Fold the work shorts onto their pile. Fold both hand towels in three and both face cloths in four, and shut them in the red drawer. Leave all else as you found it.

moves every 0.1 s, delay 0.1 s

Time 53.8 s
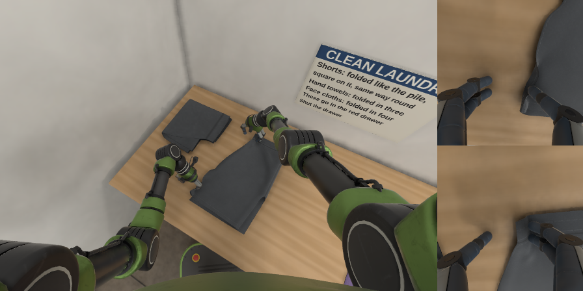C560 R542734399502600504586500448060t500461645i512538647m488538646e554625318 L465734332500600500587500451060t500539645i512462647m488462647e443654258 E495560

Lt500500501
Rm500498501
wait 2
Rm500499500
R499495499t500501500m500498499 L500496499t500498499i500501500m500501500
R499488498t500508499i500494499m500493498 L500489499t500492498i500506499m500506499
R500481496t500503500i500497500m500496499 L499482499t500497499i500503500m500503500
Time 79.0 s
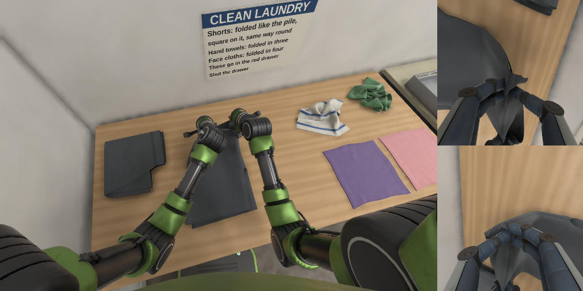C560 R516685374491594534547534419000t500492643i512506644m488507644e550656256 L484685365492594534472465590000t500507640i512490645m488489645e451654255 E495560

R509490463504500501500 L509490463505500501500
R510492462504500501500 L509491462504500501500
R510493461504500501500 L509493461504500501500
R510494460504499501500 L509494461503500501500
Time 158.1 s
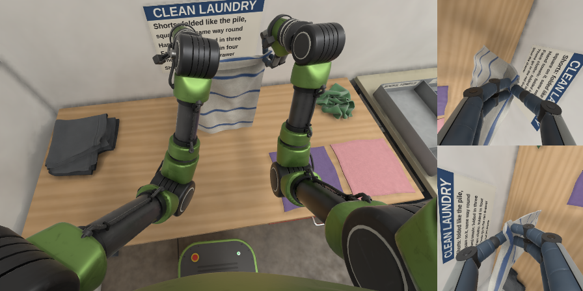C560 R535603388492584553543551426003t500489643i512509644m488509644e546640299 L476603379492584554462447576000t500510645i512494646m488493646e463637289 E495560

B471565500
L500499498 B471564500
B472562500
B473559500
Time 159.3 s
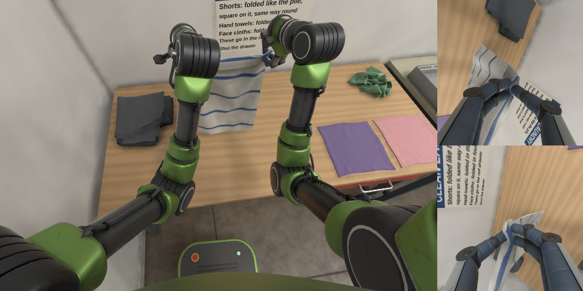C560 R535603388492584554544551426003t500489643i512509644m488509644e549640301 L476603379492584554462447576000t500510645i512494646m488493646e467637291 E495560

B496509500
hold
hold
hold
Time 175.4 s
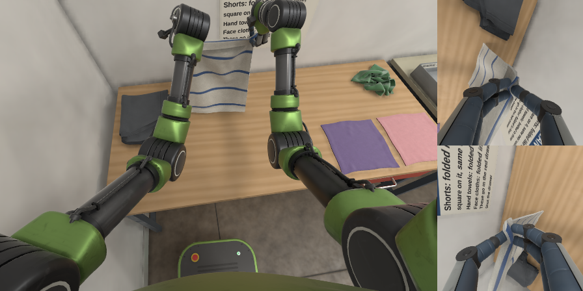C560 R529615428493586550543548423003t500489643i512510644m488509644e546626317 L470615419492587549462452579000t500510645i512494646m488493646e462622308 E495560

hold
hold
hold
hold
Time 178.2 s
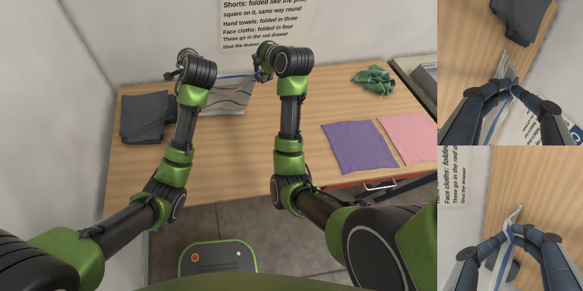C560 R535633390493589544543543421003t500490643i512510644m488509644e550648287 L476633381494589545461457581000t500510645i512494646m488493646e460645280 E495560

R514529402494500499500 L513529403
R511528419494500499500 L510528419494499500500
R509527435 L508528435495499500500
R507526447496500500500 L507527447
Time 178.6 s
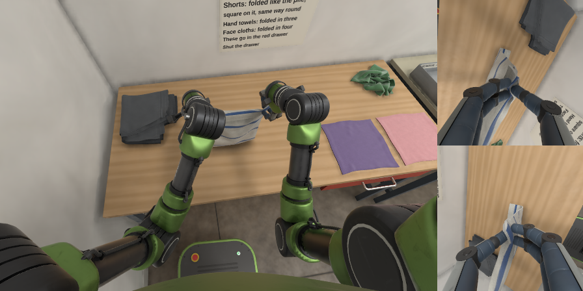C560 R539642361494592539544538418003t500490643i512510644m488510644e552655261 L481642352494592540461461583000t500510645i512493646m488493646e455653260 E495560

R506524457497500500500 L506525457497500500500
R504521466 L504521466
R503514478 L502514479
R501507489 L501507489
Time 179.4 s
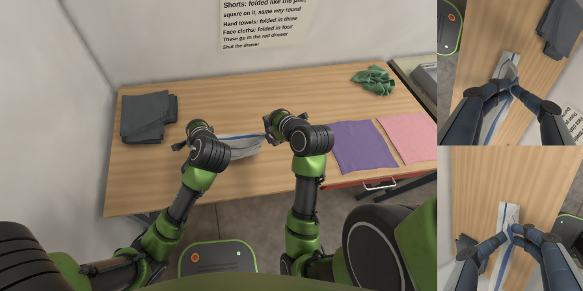C560 R541651348494593537544536417003t500490643i512510644m488510645e552656243 L483651339494593537461464584000t500510645i512493646m488493646e449655248 E495560

L499499498
hold
R500499498 L499500498
hold
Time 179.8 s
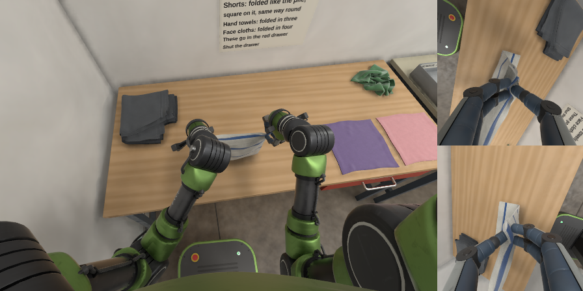C560 R541650348494593537544536417003t500490643i512510644m488510645e552656243 L483651339494593537461464584000t500510645i512493646m488493646e449655249 E495560

hold
hold
hold
hold
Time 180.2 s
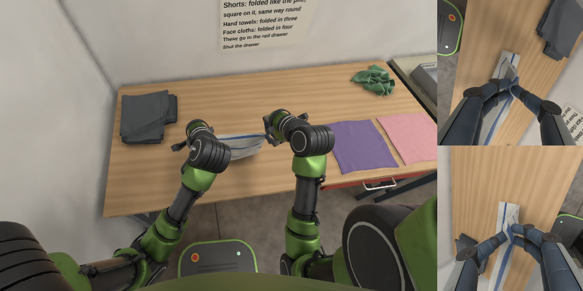C560 R541650348494593537544536417003t500490643i512510644m488510645e552656243 L483651339494593537461464584000t500510645i512493646m488493646e449655248 E495560

hold
hold
hold
hold
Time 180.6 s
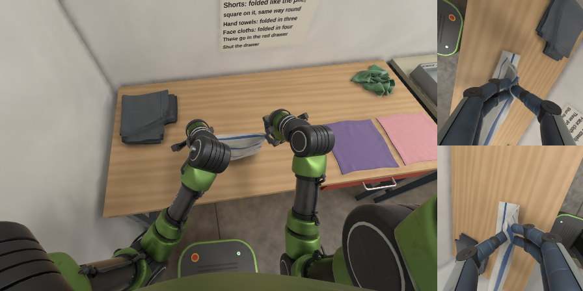C560 R541650348494593537544536417003t500490643i512510644m488510645e552656243 L483651339494593537461464584000t500510645i512493646m488493646e449655248 E495560

hold
hold
hold
hold
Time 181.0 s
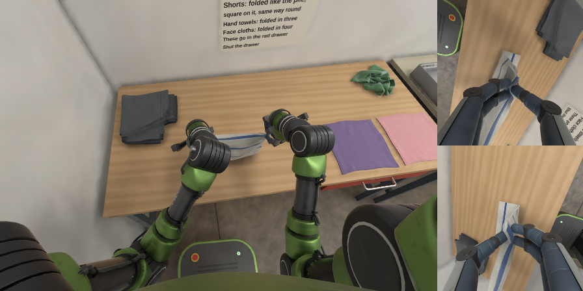C560 R541650348494593537544536417003t500490643i512510644m488510645e552656243 L483651339494593537461464584000t500510645i512493646m488493646e449655248 E495560

hold
hold
hold
hold
hold
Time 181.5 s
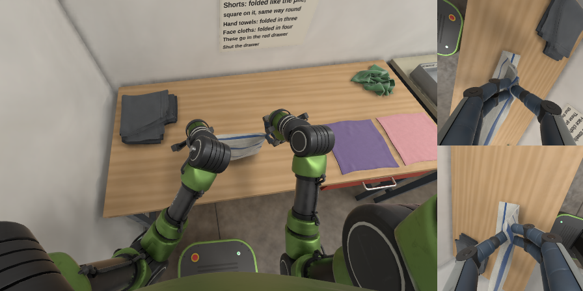C560 R541650348494593537544536417003t500490643i512510644m488510645e552656243 L483651339494593537461464584000t500510645i512493646m488493646e449655248 E495560

R499500500 L499500500
R496505506499499500500 L497505504499499499500
R493511512 L494510509
R491515518498498499500 L492514513498498499500
R491517520498498499500 L491516515
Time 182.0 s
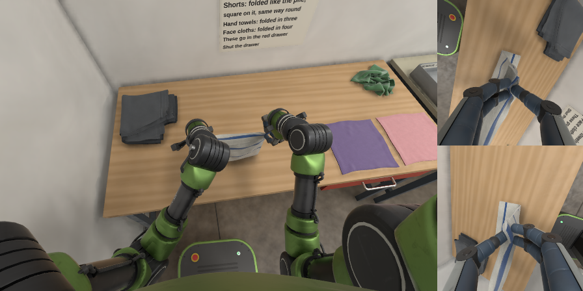C560 R540653351494593536544535417003t500490643i512510644m488510645e552656246 L482653341495593536460465585000t500510645i512493646m488493646e449655249 E495560

R492517520 L492517516498498500500
R493518520498498500500 L493518517498498500500
R494517520 L494518517498499499500
R495518519498499499500 L495518517497500499500
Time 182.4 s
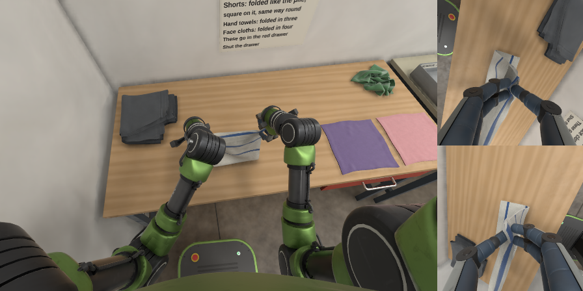C560 R537659358494594533547532418003t500490643i512510644m488510645e552656251 L479659347494594533458467585000t500510645i512493646m488493646e449655251 E495560

R495519519497500499500 L495519518497500499500
R495519519497500499500 L495519519497500500500
R495519520497500500500 L495519520497500500500
R496519520497500500500 L496519520497500499500
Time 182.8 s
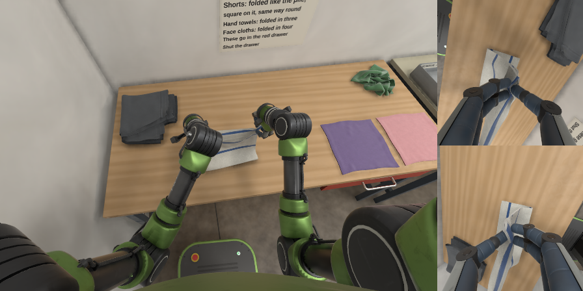C560 R536666364495595530547529417003t500490643i512510644m488510645e551656257 L478666353495595530458471586000t500510645i512493646m488493646e450655254 E495560

R496520519497500500500 L496520520
R496520519497500499500 L496520519498500499500
R496520519 L496520519497500499500
R496519519498500499500 L496520519497500499500
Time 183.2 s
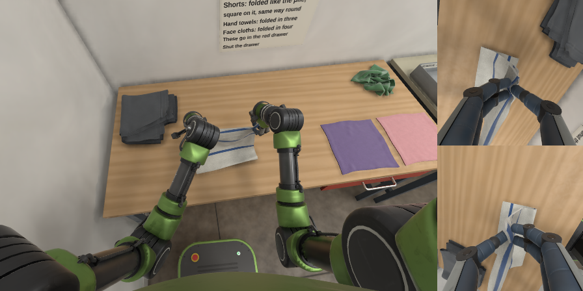C560 R535673371495596526547525416003t500490643i512510644m488510645e551655262 L476673360495596526457474587000t500510645i512493646m488493646e451654258 E495560

R496520519497500499500 L495520520497500499500
R496519520497500499500 L496520520497500500500
R496520522497500500500 L495519522497500500500
R495520523497500500500 L495520523497500499500
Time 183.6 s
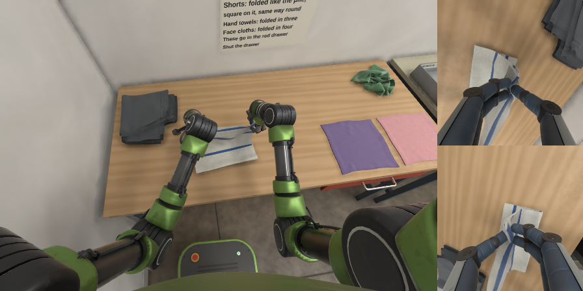C560 R533680378496597523548522415003t500490643i512510644m488510645e550654269 L475680367496597522457478588000t500510645i512493646m488493646e452652263 E495560

R495519524497500500500 L495519524497500499500
R495519523497500499500 L495520524497500499500
R495519522497500499500i500485494 L495519522497500499500
R495519520497500499500 L495519520497500499500
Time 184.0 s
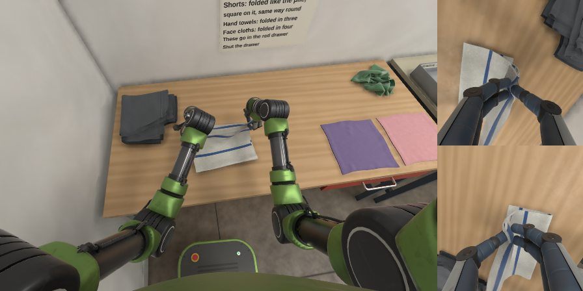C560 R532687386497598519548518414003t500490643i512510644m488510645e549652277 L474687375497598518457482589000t500509645i512493646m488493646e453650270 E495560

R496519517497500499500 L496519516497500499500
R497519513497500499500 L497519513497500499500
R498519509496500499500 L498520509496500499500
R498520505495500499500 L499519506496500499500
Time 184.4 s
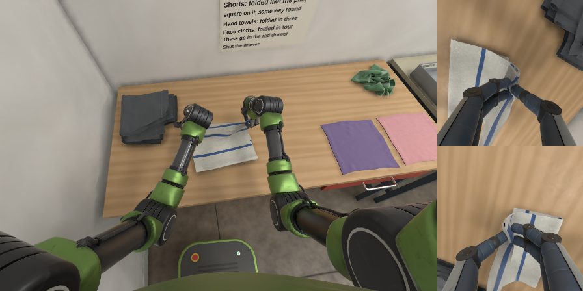C560 R531694392498599514548514413003t500490643i512510645m488510645e549649283 L473693381498599514457486589000t500509645i512493646m488493646e454648275 E495560

R498518502495500499500 L500519502495500499500
R499517499495500499500m500484493 L501517500495500499500
R500515495496500499500 L501515495495500499500
R501514490496500500500 L502513490496500499500
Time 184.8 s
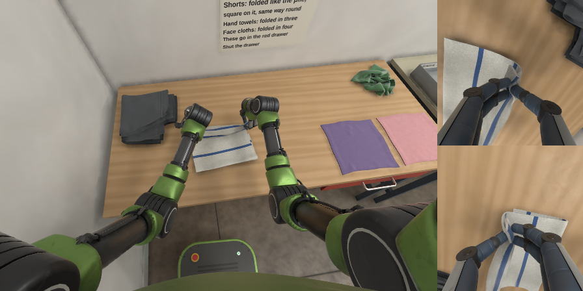C560 R530700393499600508548508413003t500490643i512510645m488510645e548648286 L473700382499600508457492590000t500509645i512493646m488493646e455646279 E495560

R502512485496500500500 L503512485496500499500
R503511481496500499500t500519490 L504511481496500500500
R503510479496500499500 L504510480496500500500
R503509479496500499500 L504510479496500499500
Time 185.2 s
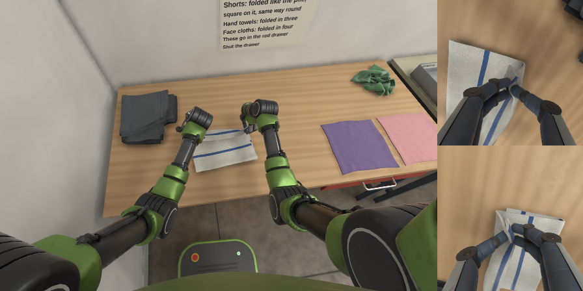C560 R531704388499600504548503413003t500490643i512510645m488510645e548649283 L474704377500600503457497590000t500509645i512493647m488493646e454647276 E495560

R503509480 L503509481497500499500
R503509482497500499500 L503509482497500499500
R502509483497500499500 L503509483497500500500
R502508484497500499500 L503508484497500499500
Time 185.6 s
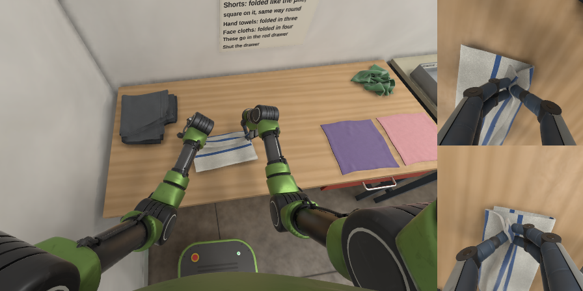C560 R532708382500600500548500412003t500490643i512510645m488510645e549651280 L475708371500600500457501590000t500509645i512493647m488493646e454649273 E495560

R502508484497500500500 L503508484
R502507484 L503508484498500499500
R502507484498500500500 L504507484497500500500
R501506485498500499500 L504506485
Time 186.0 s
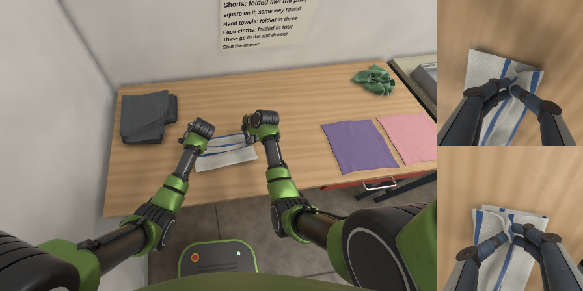C560 R533711376501600497548497413003t500490643i512510645m488510645e549652276 L476711366501600497457503590000t500509645i512493647m488493646e453650270 E495560

R501504489 L502504489498500500500
hold
L500500498
hold
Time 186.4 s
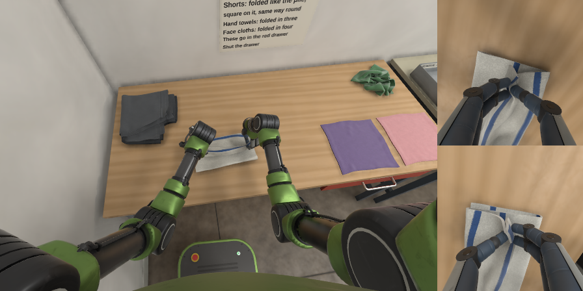C560 R533712373501600495548495413003t500490643i512510645m488510645e549653274 L477712363501600495457505590000t500509645i512493647m488492646e453651269 E495560

hold
hold
hold
R500499500 L500499500
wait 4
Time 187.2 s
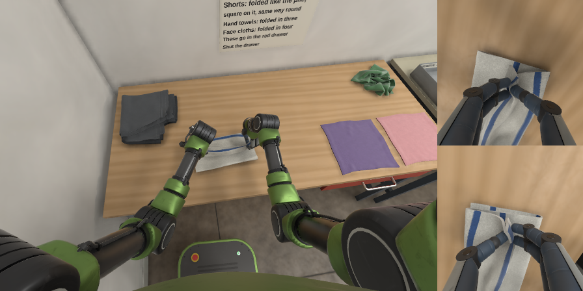C560 R533712374501600495548495413003t500490643i512510645m488510645e549652275 L477712363501600495457505590000t500509645i512493647m488492646e453650269 E495560

R500500498 L500500497
R500501497 L500501495500499500500
R500501496 L500502493
R500502495500499501500 L500503493
R500502495 L500503493501499500500
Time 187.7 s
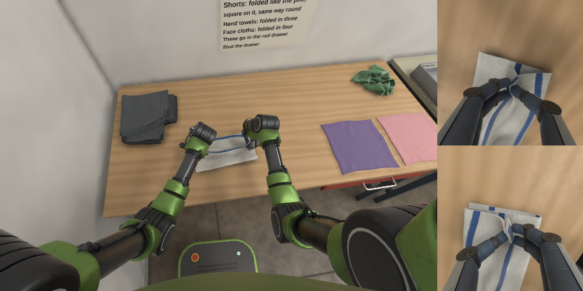C560 R533713373501600495549495413003t500490643i512510645m488510645e549653274 L477713361501600494456506590000t500509645i512493647m488492646e453651268 E495560

R500502495 L500502493501498500500
R500502496500499500500 L500502493
R500502496 L500502493
hold
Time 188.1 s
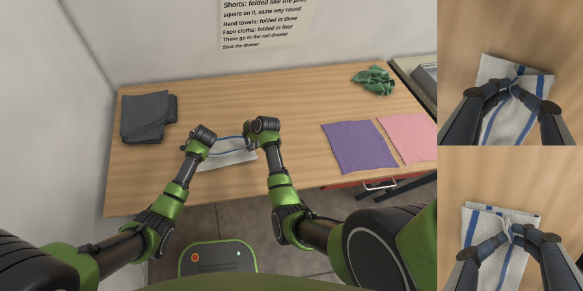C560 R533714372501600495550495413003t500490643i512510645m488510645e550653273 L477714360501600495455505589000t500509645i512493647m488492646e453652266 E495560

R499500497
hold
hold
R500499499
hold
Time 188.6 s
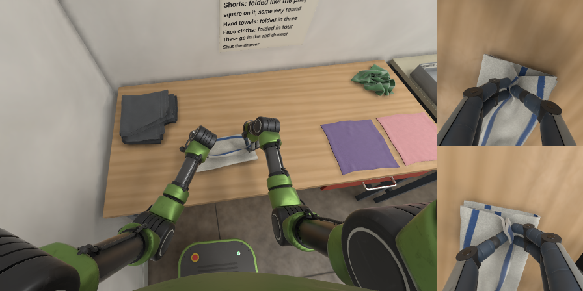C560 R533714371501600495550495413003t500490643i512510645m488510645e550653273 L477714359501600495455505589000t500509645i512493647m488492646e453652266 E495560

Rt500515492i500488494m500488494 Lt500480489i500515492m500515493
Rt500498499i500504499m500503499 L500499498t500499497i500497498m500497499
R500499498t500478503i500521502m500521502 Lt500522501i500477500m500479501
Rt500471503i500525502m500525502 Lt500529502i500476501m500471501
Rt500474502i500523501m500523501 L500499498500499500500t500528501i500474500m500474500
R500499498t500488500i500512500 Lt500514500i500485500
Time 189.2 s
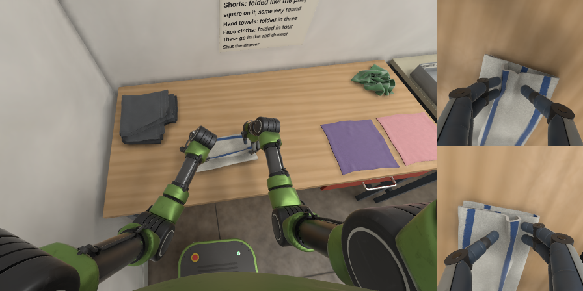C560 R534714371501600495550495413051t500464646i512533647m488533647e550653272 L477714359501600495454505589049t500535646i512470647m488467647e453652266 E495560

Rm500505500 L500499498t500505500m500494500
R500499498 L499499498
R500498498
R500498498500499500500 L499499498t500499500
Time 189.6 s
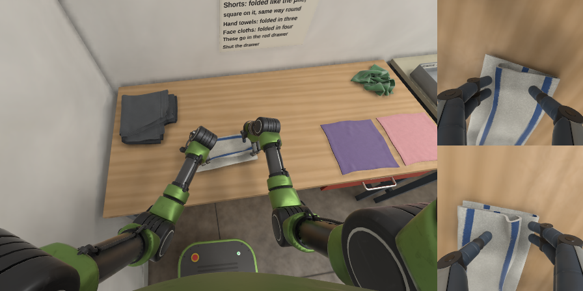C560 R534714371501600495550495413060t500461645i512538647m488538647e550653272 L477714358501600495454505589061t500540646i512462647m488461647e453652265 E495560

R500499498 L500499498
R500499498 L500499497
hold
R500499498
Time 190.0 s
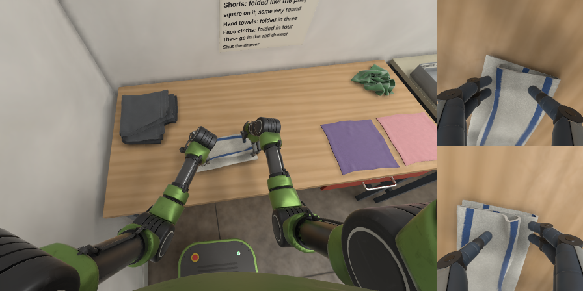C560 R534714370501600495551495414060t500461645i512538647m488538647e550653272 L477714358501600495454505589061t500539646i512462647m488461647e452652265 E495560

L500499498
hold
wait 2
R497498498501503500500 L501499496500504500500t500496500i500504500m500504500
R495497497502506500500t500504500i500497500m500497500 L503499494501507500500t500495500i500505500m500505500
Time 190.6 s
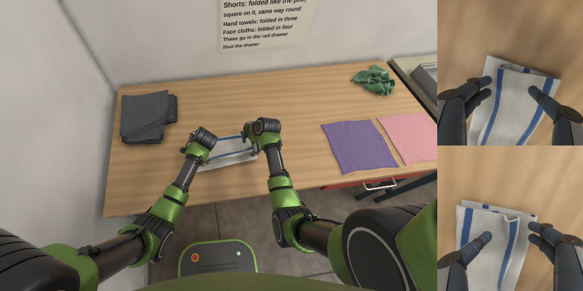C560 R534714370501600495550495414060t500461645i512538647m488538647e550653271 L477714358501600495454505589060t500539646i512462647m488462647e452652264 E495560

R493497496503508500500t500502500i500498500m500498500 L504500491502510500500t500495500i500505500m500505500
R494498496503508500500t500505499i500496499m500496499 L504501491503511500500t500497499m500503499
R494499496503509500500t500499500i500499500m500499500 L503501492503512500500t500490498i500508499m500508499
R495499496502508500500t500499500i500501500 L503501493502511500500t500499500i500501500m500502500
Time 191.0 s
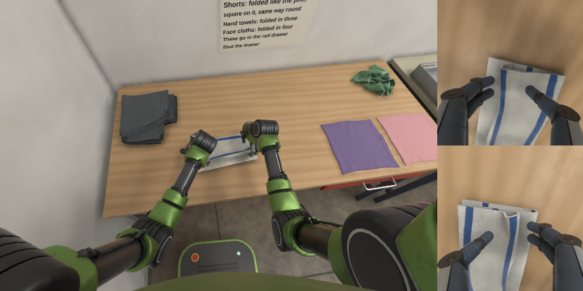C560 R532713369500600498543498410053t500464645i512535646m488535646e549654268 L479714355501600497464503593049t500533645i512467647m488467646e451653260 E495560

R497499498502508500500m500501500 L502501496502510500500
R498499498502506500500i500501500 L501502497502508500500
R499501499501504500500 L500503498i500499500
R500503499 L500503498501503500500t500501500m500499500
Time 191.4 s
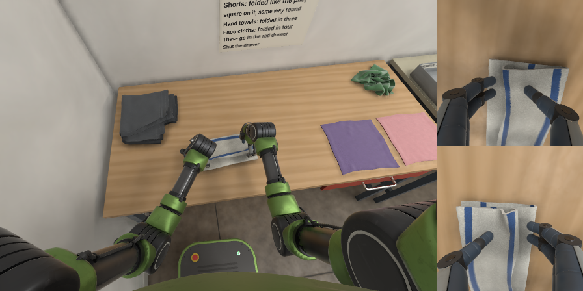C560 R531713369500600500535500406056t500463645i512536646m488535646e549654267 L479715354500600499475501597047t500532646i512468647m488469647e450654258 E495560

R500505499 L500504499
R500507499 L500505499
R500508499 L500505499
R500508499 L500505499
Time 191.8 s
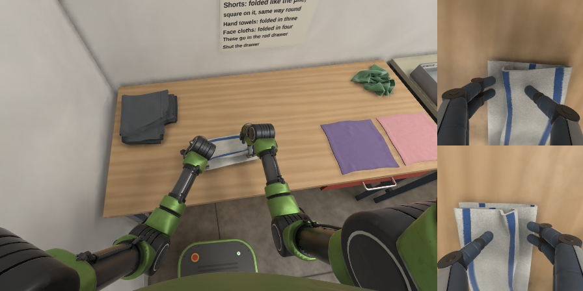C560 R531715369500600500534500406056t500463645i512536646m488536646e549654267 L480716354500600500477500597048t500533646i512468647m488468647e450654258 E495560

hold
hold
R499500499
hold
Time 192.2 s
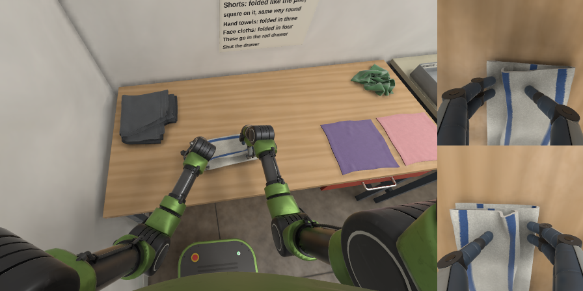C560 R531717369500600500534500406056t500463645i512536646m488536646e549654267 L480718354500600500477500597048t500533646i512468647m488468647e450654258 E495560

hold
R500500499 L499500500
R500501499 L499501500
R500502499 L500502500
R500503499 L500503499
R500503499 L500503499
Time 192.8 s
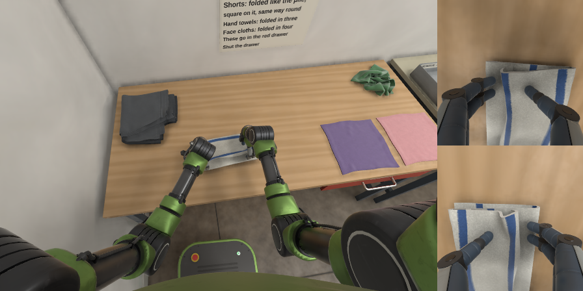C560 R531718369500600500534500406056t500463645i512536646m488536646e549654267 L479718354500600500477500597048t500533646i512468647m488468647e450654258 E495560

R500503499
R500503499 L500502499
R500503499 L500502499
R500503499 L500503499
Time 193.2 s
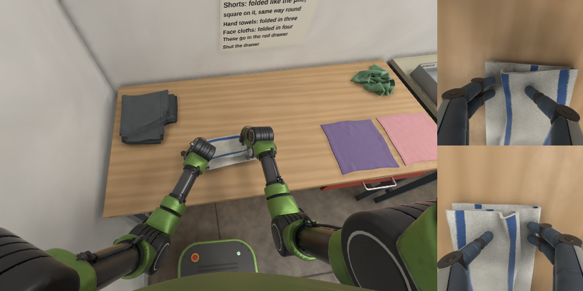C560 R531719369500600500534500406056t500463645i512536646m488536646e549654267 L479719354500600500477500597048t500533646i512468647m488468647e450654258 E495560

R499503499 L500503499
R499503499 L499503499
R500503499 L499503499
R500503499
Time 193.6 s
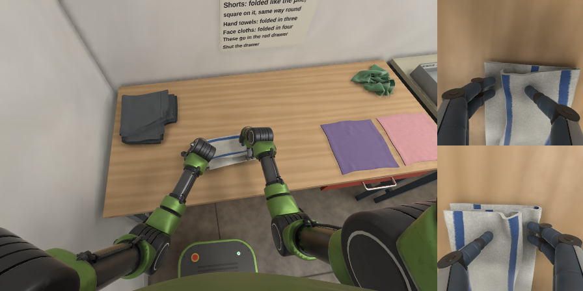C560 R531720369500600500534500406056t500463645i512536646m488536646e549654267 L479720354500600500477500597048t500533645i512468647m488468647e450654258 E495560

hold
R500499499 L500499499
Rm500501501
Rt500500501
hold
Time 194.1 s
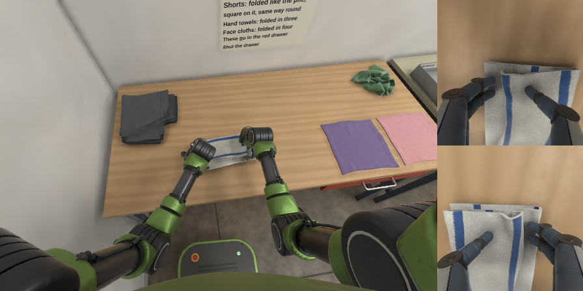C560 R531720369500600500534500406056t500463646i512536646m488536647e549654267 L479720354500600500477500597048t500533645i512468647m488468647e450654258 E495560

Ri500501501
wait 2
R500501499 L500501499
Rt500497500i500503500m500503500 L500501500t500503500i500497500m500497500
R499502500t500496500 L499501501t500504500
R499501501t500494499i500505499m500506499 L499501502t500507500i500495500m500495500
R499501502t500493499i500506499m500507499 L499501503t500507500i500495500m500495500
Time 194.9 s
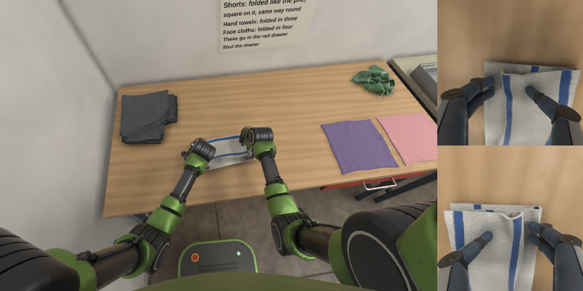C560 R531720369500600500534500406060t500461646i512538647m488538647e549654268 L479720355500600500477500597052t500535645i512466647m488466647e450654259 E495560

R499501503t500493499i500507500m500508499 L499500503t500508500i500494500m500494500
R498501503t500493500i500507500m500508500 L499500503t500509500i500494500m500493500
R498500503t500492500i500508500m500509500 L498500503t500509500m500494500
R498500503t500492500i500508500m500509500 L498500503t500508500i500497500
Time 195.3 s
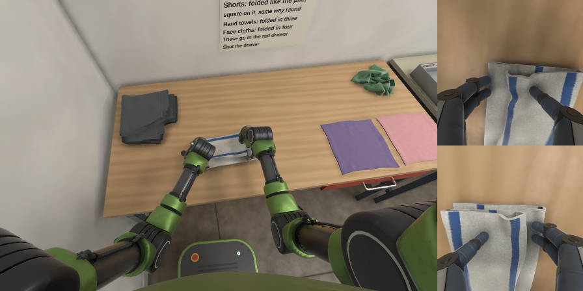C560 R530720370500600500534500406074t500454645i512545646m488545646e549654269 L479721356500600500477500597067t500543645i512459647m488459647e450654259 E495560

R499500503t500491500i500509500m500510500 L499500504t500509500i500496500m500496500
R499500503i500507500 L499500504i500496500
R499500502t500493500i500508500m500509500 L499500504t500508500i500495500m500495500
R499500502 L498500503i500496500
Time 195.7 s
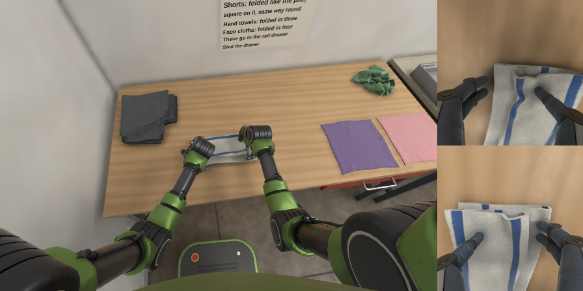C560 R530720372500600500534500406090t500446645i512553646m488553646e549654270 L479721357500600500477500597079t500551645i512455647m488455647e451653261 E495560

R498500503t500494499i500507499m500507499 L499500503t500507500i500495500m500495500
R498500503 L499500503
R498500503t500493499i500507499m500506499 L499500503t500506500i500495500m500495500
R499500503i500505500m500499501 L498500503i500496500
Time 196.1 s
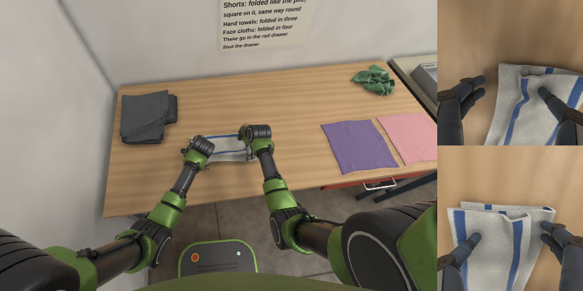C560 R529720372500600500534500406100t500442645i512558646m488559646e548653271 L479721358500600500477500597088t500556645i512451647m488450647e451653262 E495560

R499499503t500496500m500496501 L498500503
Rt500502501i500498501m500496501 Lt500501500
Rt500510501i500492501m500494501
Rt500517501i500486501m500490501 L500500499t500499500
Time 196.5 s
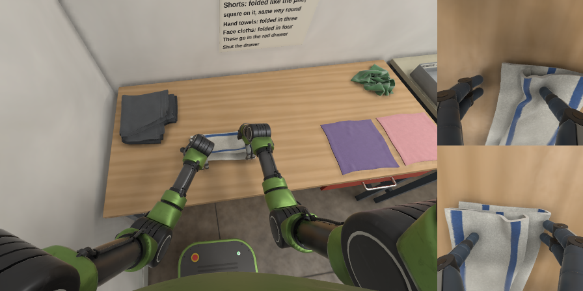C560 R529720373500600500534500406100t500441645i512559647m488556647e548653272 L478721359500600500477500597094t500558645i512448647m488447647e451653262 E495560

Rt500522501i500484501m500486501 Lt500498500
Rt500515500i500488500m500489500 Lt500498500
Rt500509499i500491499m500492499 Lt500497500
Rt500506499i500493499m500493499 Lt500497500
